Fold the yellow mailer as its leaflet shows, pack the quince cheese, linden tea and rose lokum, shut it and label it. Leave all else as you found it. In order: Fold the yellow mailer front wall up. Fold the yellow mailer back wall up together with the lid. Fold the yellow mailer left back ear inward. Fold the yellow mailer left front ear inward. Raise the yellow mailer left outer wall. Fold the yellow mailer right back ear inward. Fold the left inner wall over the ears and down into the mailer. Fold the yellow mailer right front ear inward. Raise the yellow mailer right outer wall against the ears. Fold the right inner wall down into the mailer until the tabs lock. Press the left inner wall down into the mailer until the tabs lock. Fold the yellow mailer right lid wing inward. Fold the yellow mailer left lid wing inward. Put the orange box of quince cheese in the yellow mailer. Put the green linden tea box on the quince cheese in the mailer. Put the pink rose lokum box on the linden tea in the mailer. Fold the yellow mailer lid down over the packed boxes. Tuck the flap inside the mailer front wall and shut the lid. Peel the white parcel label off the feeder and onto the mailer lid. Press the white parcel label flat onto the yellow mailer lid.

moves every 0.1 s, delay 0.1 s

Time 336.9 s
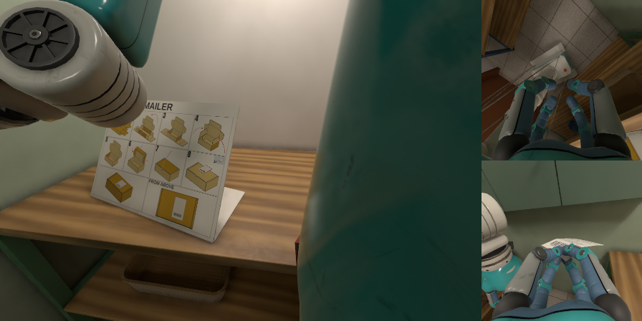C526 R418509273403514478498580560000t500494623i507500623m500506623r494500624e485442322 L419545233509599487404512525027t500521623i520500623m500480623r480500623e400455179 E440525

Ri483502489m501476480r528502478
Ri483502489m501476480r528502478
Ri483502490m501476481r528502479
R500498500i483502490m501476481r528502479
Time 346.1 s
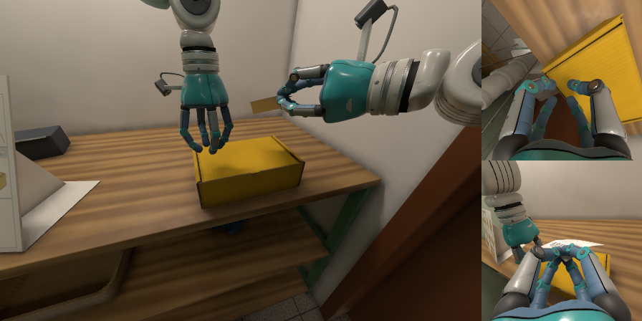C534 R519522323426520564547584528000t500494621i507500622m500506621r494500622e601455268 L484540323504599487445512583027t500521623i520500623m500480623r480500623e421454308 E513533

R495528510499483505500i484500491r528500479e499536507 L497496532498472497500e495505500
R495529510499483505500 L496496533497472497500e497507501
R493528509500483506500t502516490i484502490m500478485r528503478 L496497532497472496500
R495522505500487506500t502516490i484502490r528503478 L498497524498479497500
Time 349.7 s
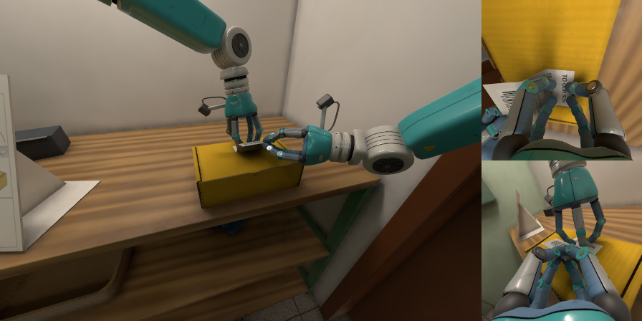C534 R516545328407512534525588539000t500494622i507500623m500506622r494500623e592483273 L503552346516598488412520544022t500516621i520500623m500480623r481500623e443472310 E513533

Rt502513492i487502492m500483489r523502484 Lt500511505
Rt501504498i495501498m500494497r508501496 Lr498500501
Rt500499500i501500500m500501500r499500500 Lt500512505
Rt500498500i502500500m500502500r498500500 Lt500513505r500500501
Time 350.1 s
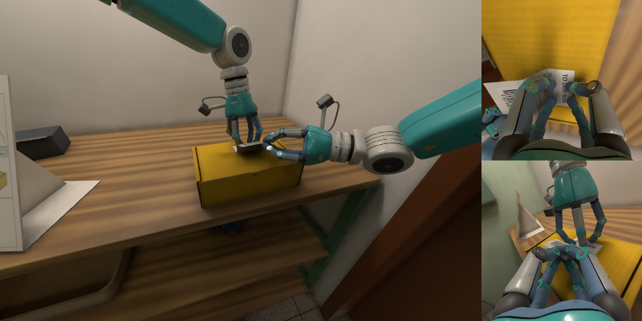C534 R516545329407511534525588539001t500493623i508500624m500507623r493500624e592483273 L503552346516598489412520544023t500516622i520500623m500480623r479500623e443472310 E513533

Rt500497499i503500499m500503499r497500499 Lt500514505
Rt500496499i504500499m500504499r496500499 Lt500514505
Rt500487499i513500499m500512500r485500499 Lt500515505
Rt500487500m500516500r482500499 Lt500515505
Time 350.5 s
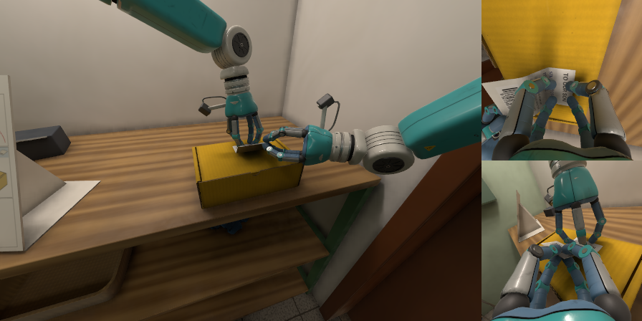C534 R516545329407511534525588539008t500489622i511500623m500510622r491500623e592483273 L504552345516598489412520544024t500517622i520500623m500480623r479500624e443472310 E513533

Rt500491501i510500501m500516501r482500499 Lt500516505
Rm500506501r491500500 Lt500516505r501500499
Rm500500501r499500501 Lt500517505
Rr504500501
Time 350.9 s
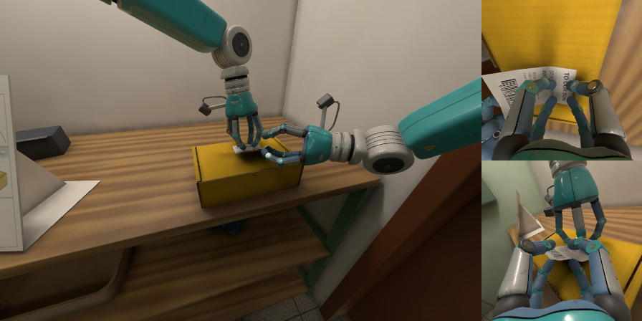C534 R516545328407511534525588539033t500478623i522500623m500525623r474500622e592483273 L504552345516598489412520544025t500518622i520500623m500480623r480500623e443472310 E513533

Lt500517505
Lt500517505
R500499499
R501498496 Lt500517505
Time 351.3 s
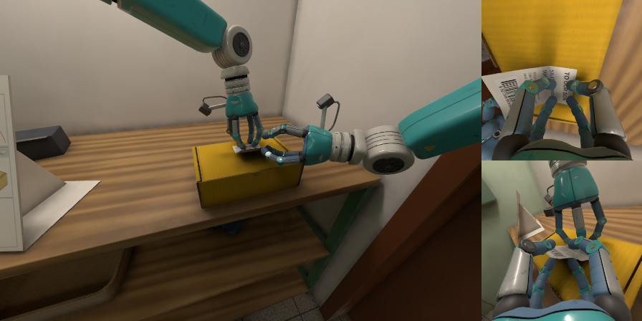C534 R516545328407511534525588539031t500478623i522500623m500522623r478500623e592483273 L504552345516598489413520544025t500519622i520500623m500480623r480500623e443472310 E513533

R503497492
R504497490
R503498490
R503498491 Lt500517504
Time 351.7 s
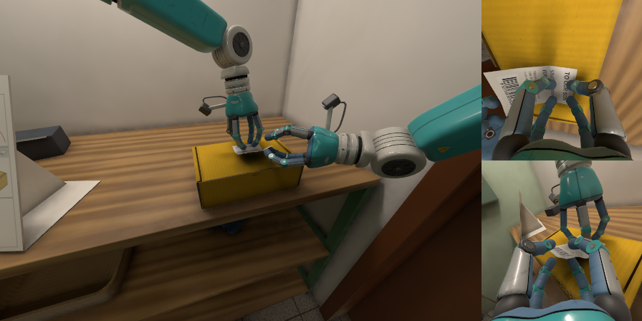C534 R518545325407511534525588539031t500478623i522500623m500522623r478500623e595481272 L504552345516598489413520544026t500519623i520500623m500480623r480500623e443472310 E513533

R503498490
R504496488
R505495486 L497507499
R505493483 L498508498501500503500
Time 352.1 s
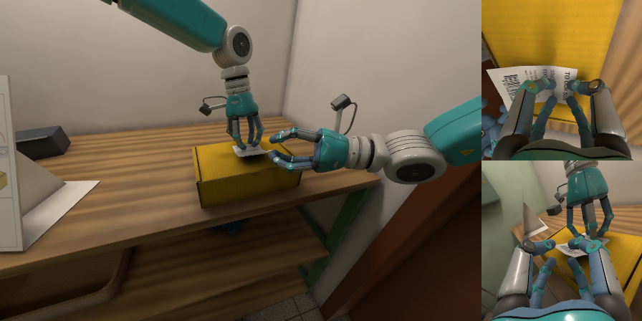C534 R520543319407511534525588539031t500478623i522500623m500522623r478500623e600479270 L504552345517598489413520544026t500520622i520500623m500480623r480500623e443472310 E513533

R506491482 L499510496504500506500t500516505
R513488490 L499511495505500508500
R520486499 L499512494504500508500t500515505
R522485503 L500513493504500508500
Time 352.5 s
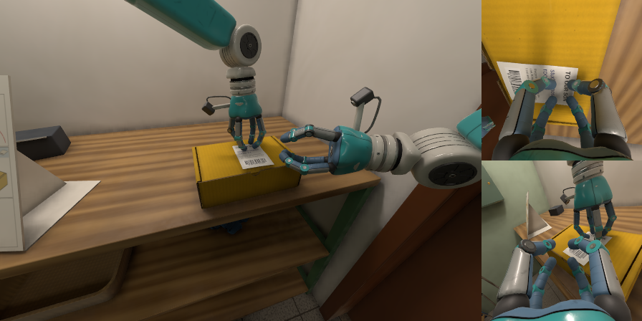C534 R525539314407511535525588539031t500478623i522500623m500522623r478500623e606474267 L505552345507600497411507545027t500521622i520500623m500480623r480500623e447469309 E513533

R523485503e514489491 L499514493503500507500t500514505
R523485503e515490490 L498513494501500504500t500513505
R523485504e512488491 L497513495t500502502i496500499m500504499r503500499
R522485504e513491490 Lt500495499i491500497m500509497r508500497
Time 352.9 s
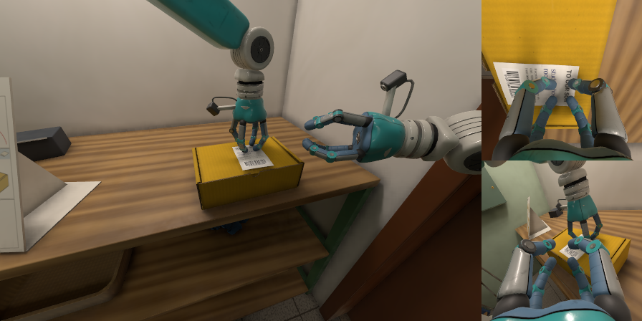C534 R534534315407511535525589539031t500478623i522500623m500522623r478500623e611470264 L505553344500600502411499545029t500522623i520500623m500481623r481500623e451468308 E513533

R520486503e514492488 L496512495t500494498r508500497
R513492502e509496492 L498505494i495500498m500505498r505500498
R505496500 L501497491t500499501i499500500m500500499r501500500
L503494486i502500501m500497501r498500501
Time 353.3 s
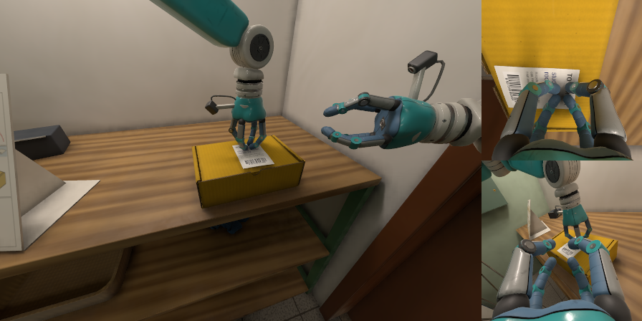C534 R542529316407511534525589539031t500478623i522500623m500522623r478500623e616466259 L505553342499600500411499546015t500516621i512500620m500488620r487500620e450467308 E513533

L505493478t500504503i508500503m500492503r492500503e500485499
L508494472t500503502
L510497471
L506503479t500501500
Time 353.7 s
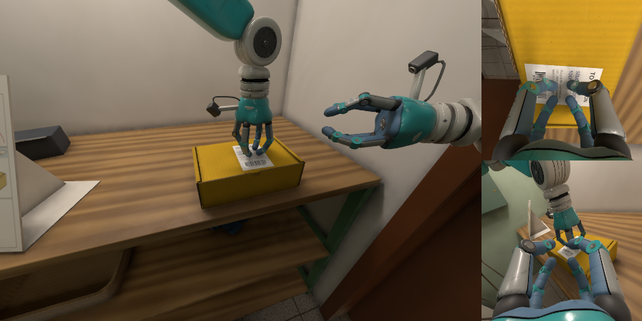C534 R542529316407511534525589539031t500478623i522500623m500522623r478500623e616466259 L508551334500600500411500545025t500520623i518500623m500482623r481500623e450462307 E513533

L502507489
L501509495
R499499499 L501510498
L500511498
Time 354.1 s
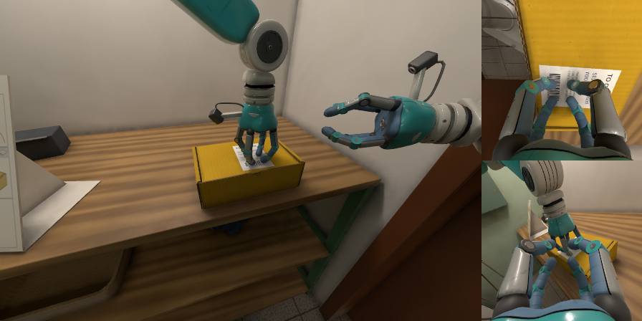C534 R542529316407511534525589539031t500478623i522500623m500522623r478500623e616466259 L509553330500600501411499545026t500520623i520500623m500480623r480500623e452462307 E513533

hold
Lm500499500
L500509498t500500501
L500502498r499500501
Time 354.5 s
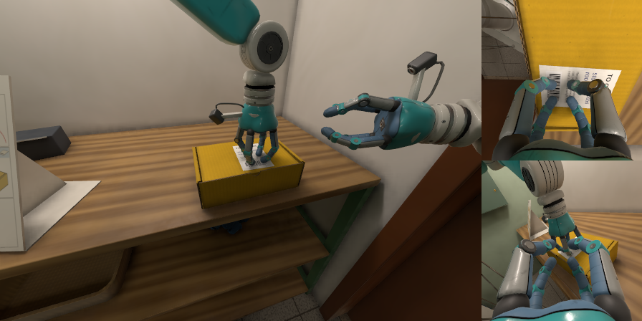C534 R541529316407511534525589539031t500478623i522500623m500522623r478500623e616467259 L509553330500600501411499545026t500520622i520500623m500480623r480500622e452462307 E513533

L499493497
L494483495
L487476494e486478500
L477475490r501500500
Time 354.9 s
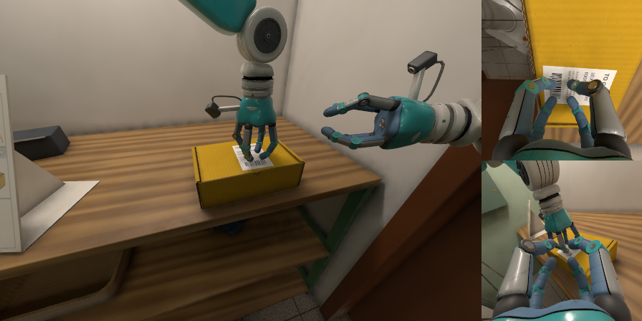C534 R541529316407511534525589539031t500478623i522500623m500522623r478500623e616466259 L506547328500600500411500545027t500520623i520500623m500480623r479500623e448456307 E513533

R500499499 L469476487
L466477485
L466478485
L466477484e469475492
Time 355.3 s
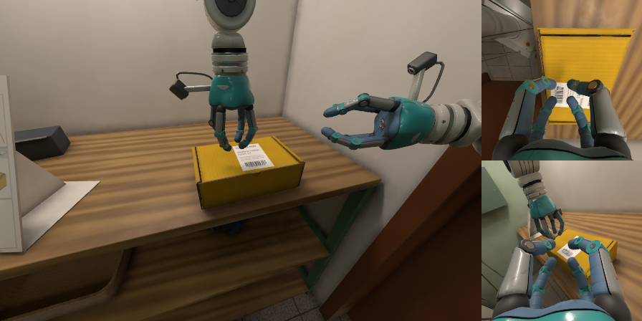C534 R541529316407511534525589539031t500478623i522500623m500522623r478500623e616467259 L494539323500600500411500545027t500520623i520500623m500480623r480500623e437448306 E513533

L469479485
L481486491
L493495497
hold
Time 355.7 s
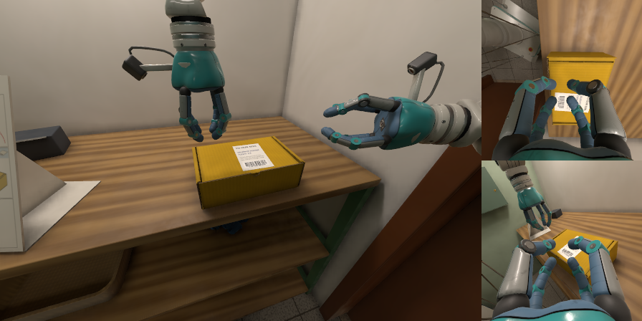C534 R541529316407511534525589539031t500478623i522500623m500522623r478500623e616467259 L483532319501600501411500545027t500520623i520500623m500480623r480500623e425439303 E513533

hold
hold
hold
hold
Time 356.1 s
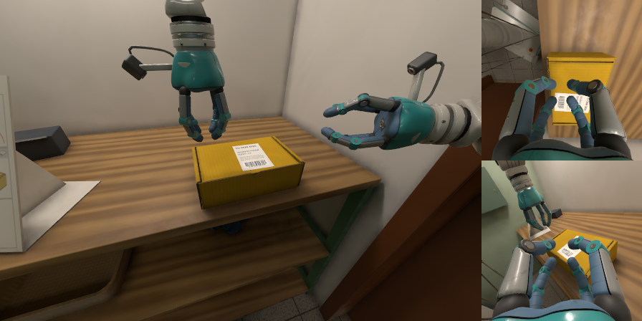C534 R541529316407511534525589539031t500478623i522500623m500522623r478500623e616467259 L484532318500600500411500545027t500520623i520500623m500480623r480500623e425439303 E513533

R499499498 L500499498
R499499498 L499499498
hold
hold
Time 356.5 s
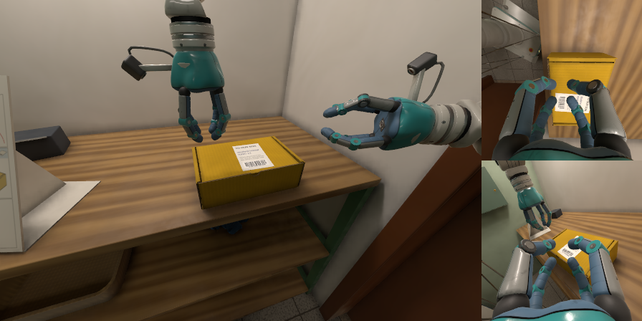C534 R541529316407511534525589539031t500478623i522500623m500522623r478500623e616467259 L483532318500600500411500545027t500520623i520500623m500480623r480500623e425439303 E513533

hold
hold
hold
hold
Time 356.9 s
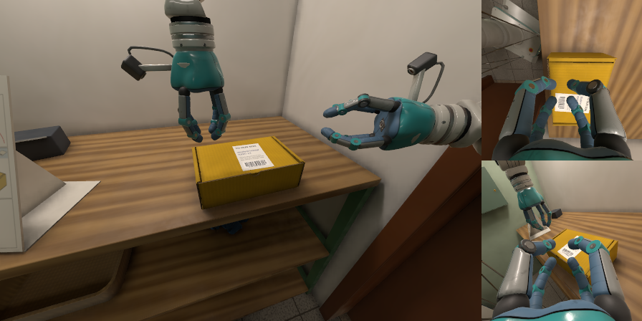C534 R541529316407511534525589539031t500478623i522500623m500522623r478500623e616467259 L483532318500600500411500545027t500520623i520500623m500480623r480500623e425439303 E513533

hold
hold
hold
hold
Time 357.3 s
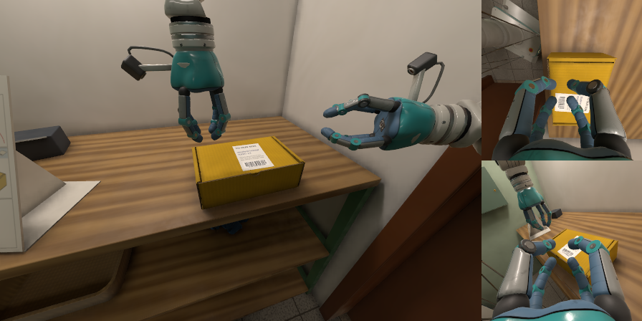C534 R541529316407511534525589539031t500478623i522500623m500522623r478500623e616467259 L483532318500600500411500545027t500520623i520500623m500480623r480500623e425439303 E513533

hold
hold
hold
hold
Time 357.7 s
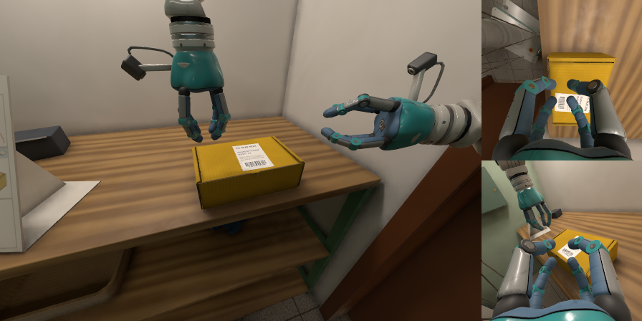C534 R541529316407511534525589539031t500478623i522500623m500522623r478500623e616467259 L483532318500600500411500545027t500520623i520500623m500480623r480500623e425439303 E513533

hold
